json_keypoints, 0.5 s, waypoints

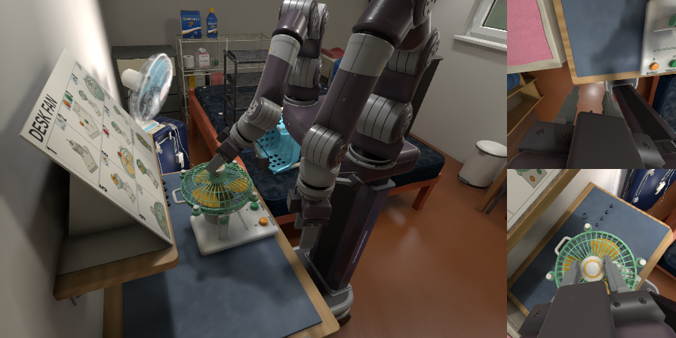R 432 10 294, 42 -41 -81, -69 -72 1, 46. L 319 312 283, -1 0 -100, -31 -95 0, 45. Base. Camera 605 650 754, -34 -74 -58, -93 37 6
{"right": {"points": [381.6, 59.4, 391.0, 454.7, 33.7, 293.7, 409.0, -13.6, 294.0]}, "left": {"points": [320.0, 312.0, 403.1, 309.1, 280.9, 283.3, 329.2, 342.4, 283.0]}, "base": [0.0, 0.0, 0.000]}

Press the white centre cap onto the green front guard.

{"right": {"points": [380.8, 61.9, 388.2, 451.0, 32.1, 291.4, 411.8, -8.0, 291.6]}, "left": {"points": [320.2, 311.6, 403.2, 309.3, 280.5, 283.3, 329.3, 342.1, 283.0]}}
